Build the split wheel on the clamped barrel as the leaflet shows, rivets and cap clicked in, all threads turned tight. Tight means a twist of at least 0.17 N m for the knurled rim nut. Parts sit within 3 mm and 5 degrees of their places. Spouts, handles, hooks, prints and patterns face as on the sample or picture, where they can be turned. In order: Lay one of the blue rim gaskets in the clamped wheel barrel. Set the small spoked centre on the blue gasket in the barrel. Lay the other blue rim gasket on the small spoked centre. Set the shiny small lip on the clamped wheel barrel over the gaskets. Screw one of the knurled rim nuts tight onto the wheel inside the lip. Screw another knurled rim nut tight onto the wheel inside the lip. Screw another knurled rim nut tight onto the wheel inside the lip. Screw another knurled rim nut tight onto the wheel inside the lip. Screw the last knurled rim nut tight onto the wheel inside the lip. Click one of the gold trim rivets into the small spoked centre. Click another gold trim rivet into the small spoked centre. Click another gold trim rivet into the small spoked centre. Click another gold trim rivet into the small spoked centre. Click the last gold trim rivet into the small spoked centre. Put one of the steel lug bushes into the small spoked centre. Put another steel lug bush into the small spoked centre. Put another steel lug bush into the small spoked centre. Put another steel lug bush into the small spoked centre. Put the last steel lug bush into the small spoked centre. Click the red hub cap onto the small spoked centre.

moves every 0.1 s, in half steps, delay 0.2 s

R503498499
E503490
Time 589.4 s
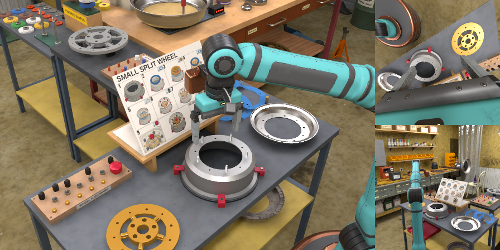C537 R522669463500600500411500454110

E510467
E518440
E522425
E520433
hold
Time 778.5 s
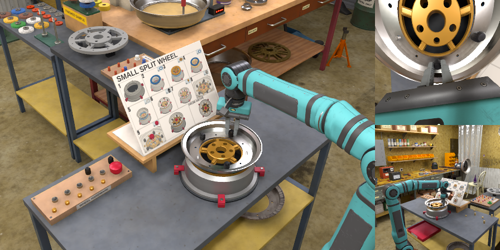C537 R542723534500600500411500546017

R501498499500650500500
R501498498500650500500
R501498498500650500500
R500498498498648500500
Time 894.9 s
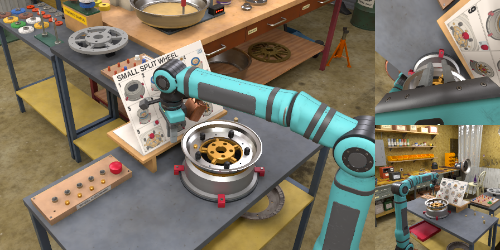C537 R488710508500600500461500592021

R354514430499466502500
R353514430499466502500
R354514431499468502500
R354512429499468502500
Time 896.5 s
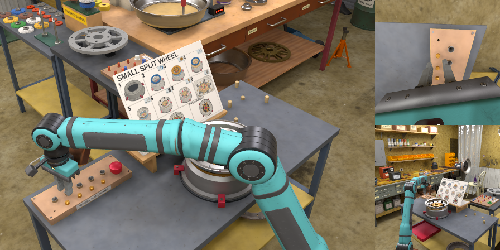C537 R409736472500600500414500551024

hold
R502496499
hold
R502506499
R502516499
R502528499
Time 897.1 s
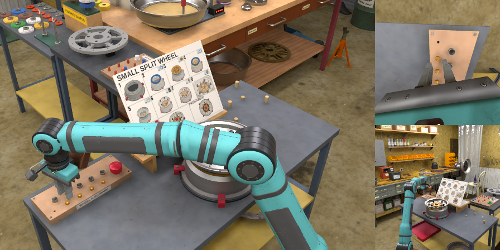C537 R409737472500600500414500551024

R500534500
R502536499
R502536499
R502524499
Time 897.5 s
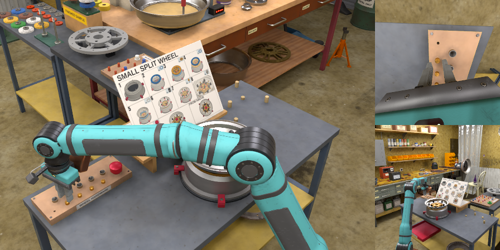C537 R409742472500600500414500551024

R502512499
hold
hold
R503496501500500500484
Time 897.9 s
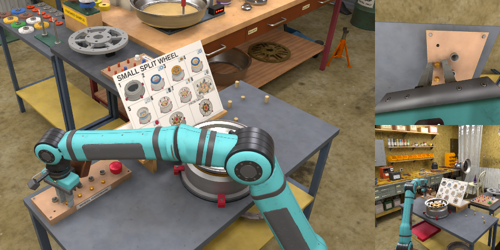C537 R409746472500600500414500551024

hold
hold
hold
hold
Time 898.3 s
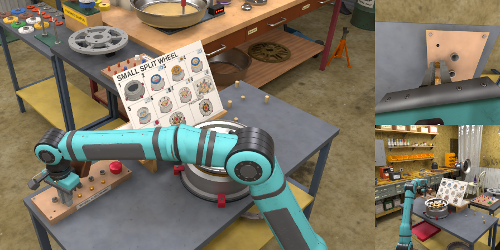C537 R409746472500600500414500551013

R503498498500500500496
R503498498500500500504
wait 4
R502480499
R502462499
R502438499
R504422500
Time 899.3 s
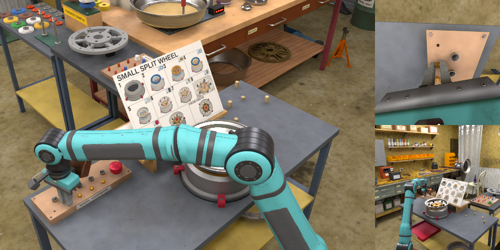C537 R409745472500600500414500551013

R510398501
R521380504498502501500
R537370508498504501500
R557374510500506500500
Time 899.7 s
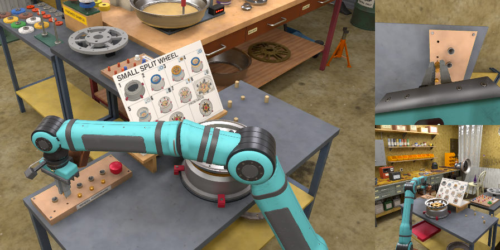C537 R410731472500600500414500551013

R579388515500508500500
R601404520
R622424525500508500500
R640442529500508500500
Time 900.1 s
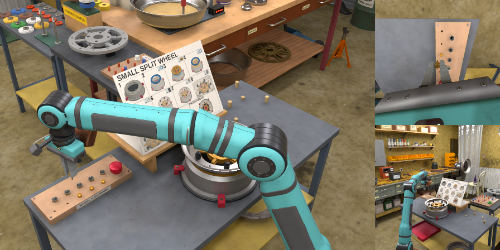C537 R418714474500600500416500554013

R652460532500508500500
R659474533500508500500
R664486533502508499500
R665490533502508499500
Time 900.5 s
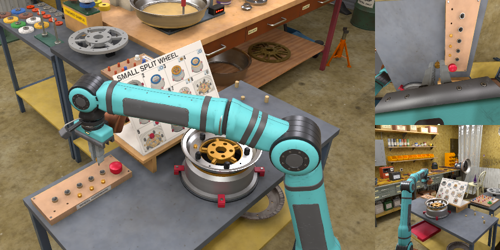C537 R443705479499600499418500558013

R665494534502508499500
R664492533500508500500
R664494534500508500500
R664492532502508499500
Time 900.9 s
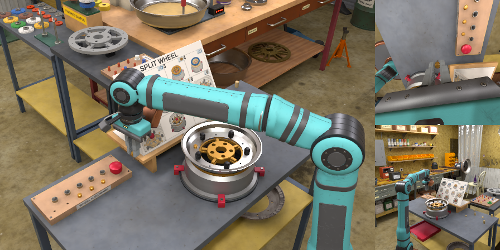C537 R466704484499600500421500561013

R664494533502508499500
R663496532500508497500
R660510533500508497500
R652524531502508499500
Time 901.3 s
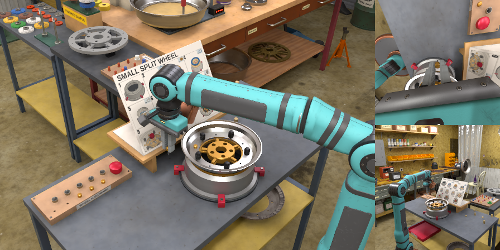C537 R496703490499600500424500565013

R630550527502506499500
R602568519501506499500
R566578513
R537572507
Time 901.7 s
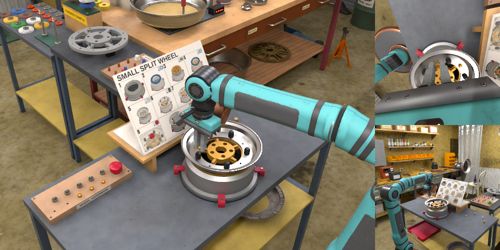C537 R518710495499600500426500568013

R516548502
hold
hold
hold
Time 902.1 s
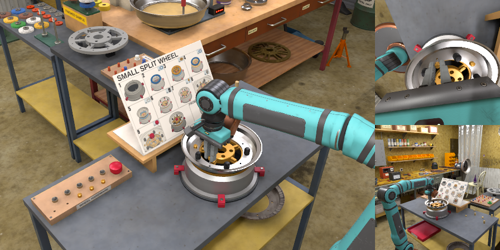C537 R522719496500600500427500568013

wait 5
R500500497
R502502496
R502506496
R502508496
R501510499
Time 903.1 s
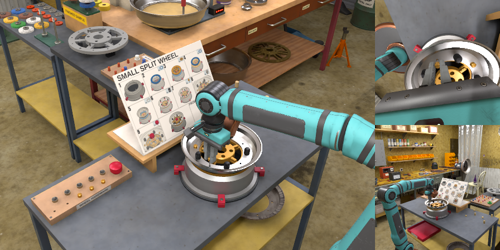C537 R522720496500600500427500568013

R501512499
R501514499
R501514499
R501512499
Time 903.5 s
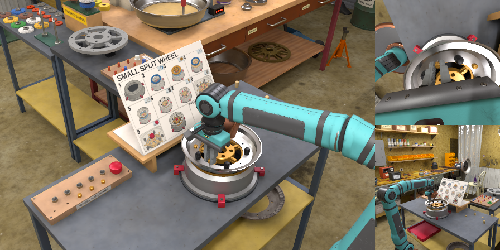C537 R522722495500600500427500568013

R501512499
R501512499
R501514499500500500490
R501512499
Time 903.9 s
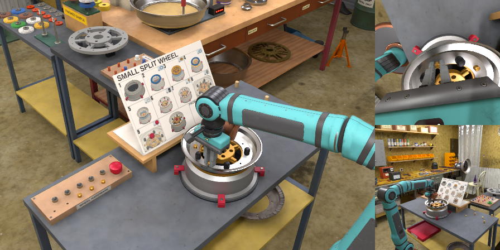C537 R522724495500600500427500568013

R501510499
R501512499
R501518499
R501522499
R501526499
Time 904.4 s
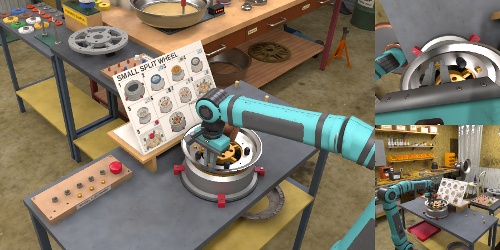C537 R522725495500600500427500568012

R501530499
R500498500500500500500
hold
hold
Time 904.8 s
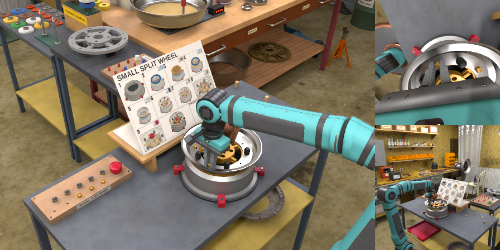C537 R522726495500600500427500568012

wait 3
R500498497
hold
R500496497
hold
hold
R501494499500500500510
R501494499500500500509
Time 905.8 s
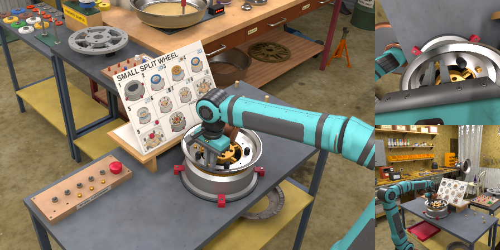C537 R522726495500600500427500568012

R501496499
hold
R499486499
R496464498
R480440497
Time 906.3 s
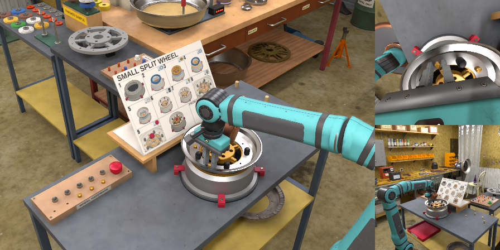C537 R522725495500600500427500568021

R458422493
R424422486
R393436482499502501500
R366458477499504501500
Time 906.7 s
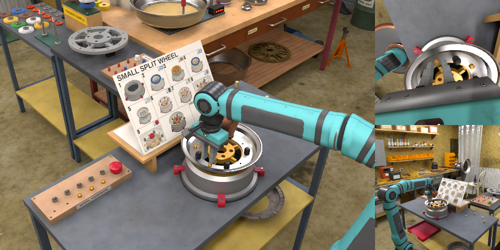C537 R518716495500600500427500568021

R348482476
R335498472500504500500
R331508472500504500500
R329512471500504500503
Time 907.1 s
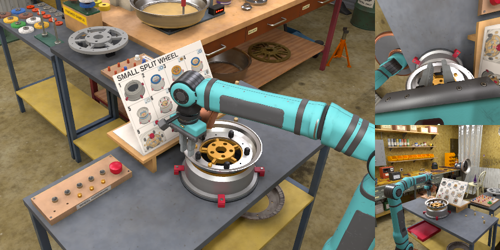C537 R497710492500600500428500570021

R330514473499504501500
R332516473499504501500
R332516474
R331518472500504503500
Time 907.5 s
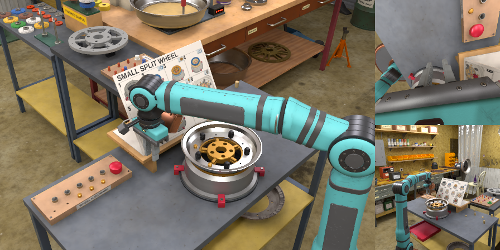C537 R469712488501600500430500571024

R331520473500504503500
R338532475
R351546477499504501500
R372566479499504501500
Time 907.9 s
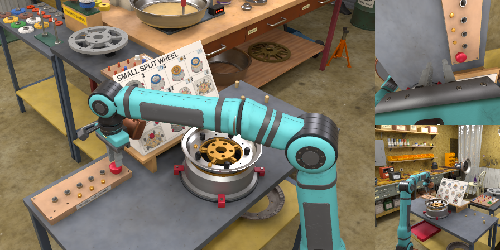C537 R445715484501600500431500572024

R399584482
R430590487
R460586493
R481566497
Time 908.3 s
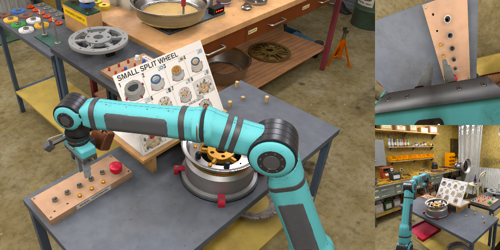C537 R421726480500600500433501574024

R496536499
R501514499
hold
hold
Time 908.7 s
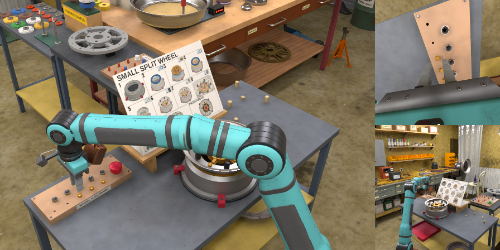C537 R417737480500600499433500574024

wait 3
R503496500
hold
hold
R503506500
R506520500
R506532500
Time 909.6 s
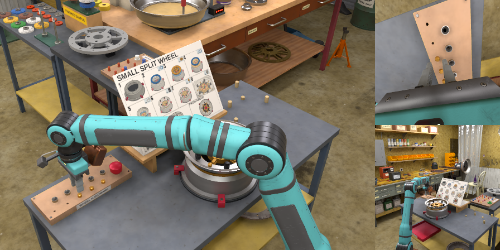C537 R417737480500600500433500574024

R506536500
R503536500
R503534500
R503522500
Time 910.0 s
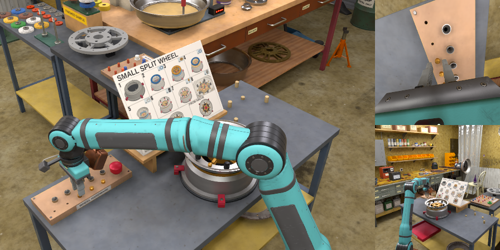C537 R417742480500600499433500574024

hold
hold
R501498499
R501498499500502500484
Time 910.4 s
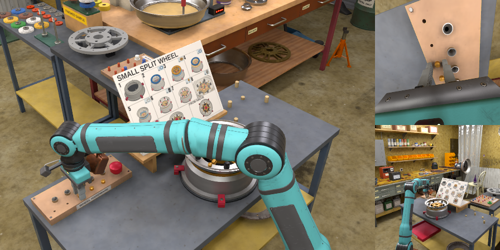C537 R417746480500600500433500574024

hold
hold
hold
hold
R503496500500500500495
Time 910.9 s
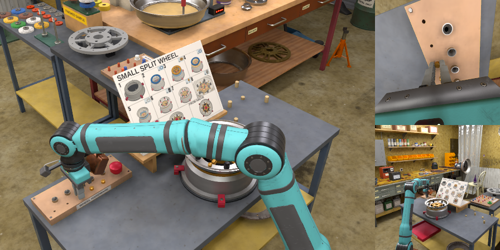C537 R417746480500600499433501575013

R503496500500500500504
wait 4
R503480497
R503462497
R503438500
R504420501
R511396502500506500500
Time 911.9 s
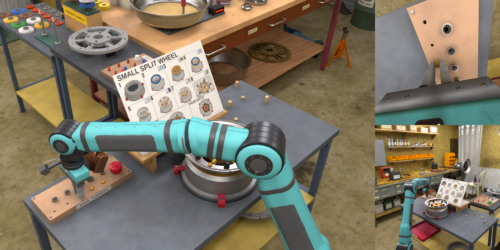C537 R417742480500600499433500575013

R523374502500514500500
R544364504501522501500
R564366507502528501500
R590384512500530500500
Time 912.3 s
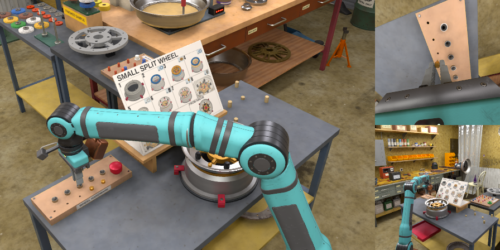C537 R420724480500600500438500578013

R610404516500532500500
R632430518500532500500
R648448521500534500500
R660466523500534500500
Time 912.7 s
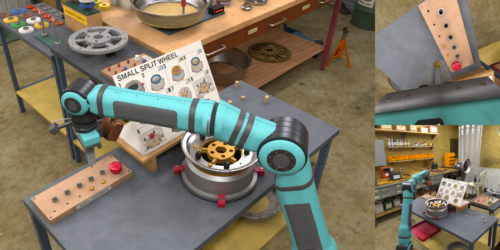C537 R433709482500600500451500587013

R664480523501536498500
R666488524501536498500
R665492522501536498500
R664494523501536498500
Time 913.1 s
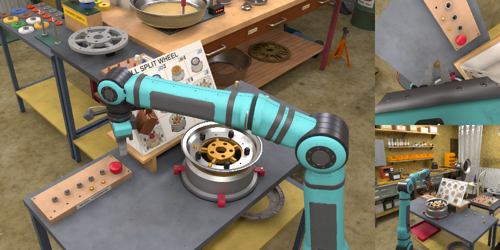C537 R458704486499600500468500595013

R665494523500536500500
R667494523500534500500
R666492524500534500500
R666492524500534498500
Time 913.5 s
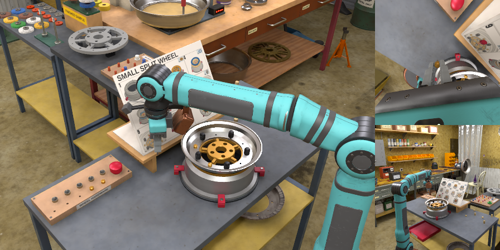C537 R487703490499600500490500600013

R665494524500536498500
R666496524500536498500
R665498524500536498500
R663508522502536498500
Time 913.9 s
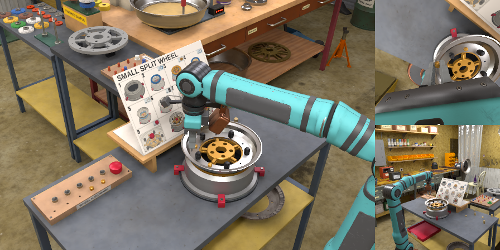C537 R514703494499600499510501600013

R655522521502534498500
R634548518502528498500
R607570516501524498500
R570580510
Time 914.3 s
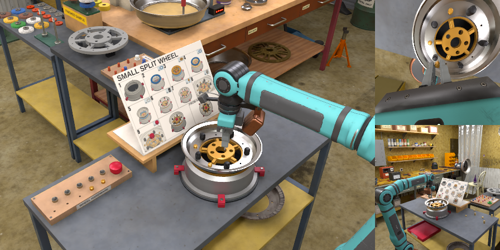C537 R539706498499600500529501596013

R538572506
R515548501500504500500
hold
hold
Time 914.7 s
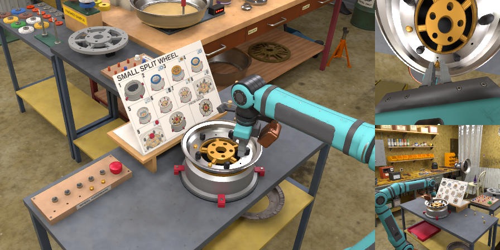C537 R548718499500600500535500594013

hold
R502498499
hold
R502500499
R499502498
R499506498
R499508498
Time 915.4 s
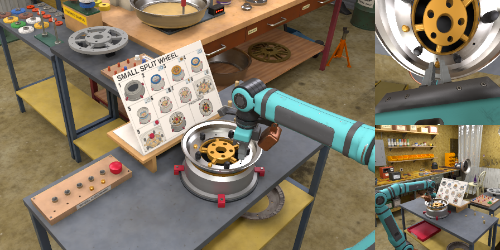C537 R548719499500600500536500593013

R501512497
R501512497
R501514497
R501514497
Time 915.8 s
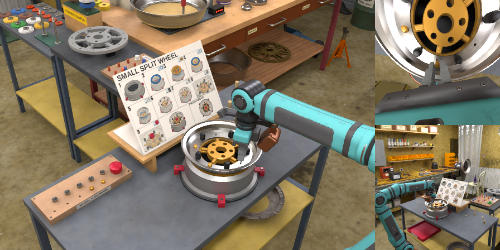C537 R548721499500600500536500593013

R501514497
R501512497
R501512497
R501512497500500500490
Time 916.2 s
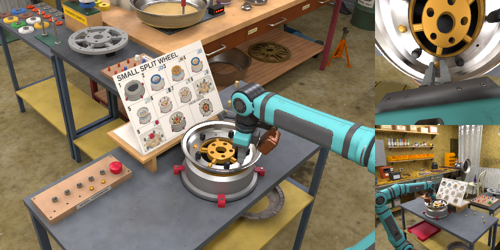C537 R548723499500600500536500593013

R502512499
R502510499
R502510499
R501516497
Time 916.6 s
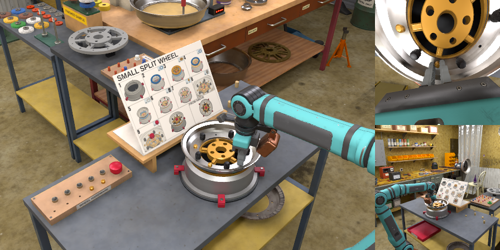C537 R548725499500600500536501593013

R501520497
R501524497
R501528497
R501534497
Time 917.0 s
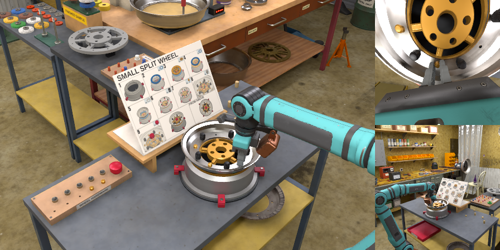C537 R548726499499600500536500593013

R502498499500500500500
hold
hold
hold
hold
hold
R501496497
hold
R501494497
hold
hold
R501498497
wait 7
R501498497500500500510
R501498497500500500509
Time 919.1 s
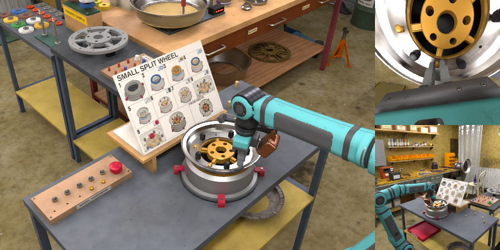C537 R548726499499600500536500593013

hold
hold
R500492500
R497472499
R489446498499498498500
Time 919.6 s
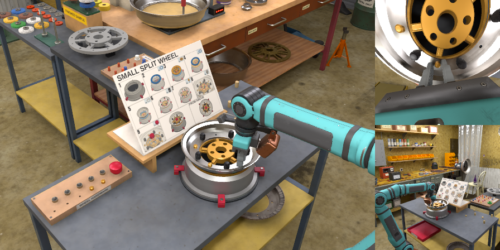C537 R548726499499600500536500593022

R466426494499496498500
R435418493500492500500
R398430489500486500500
R367448486500480500500
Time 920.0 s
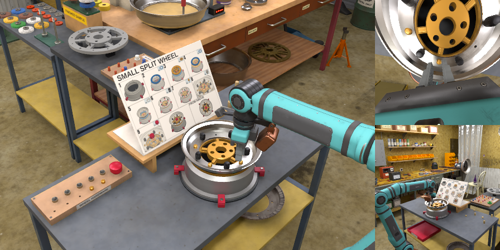C537 R543716499500600500534500594022

R344474483500474500500
R333492482500470500500
R329506480499468502500
R328510482498468502503
